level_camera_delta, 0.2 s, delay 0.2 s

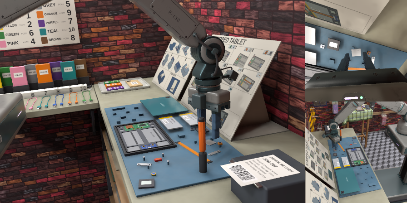R 131 319 770, 0 100 0, 59 1 -81, 38. Base. Camera 359, -2 28 96, 100 8 0

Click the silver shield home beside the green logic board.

R500510500500500500500 B500500500
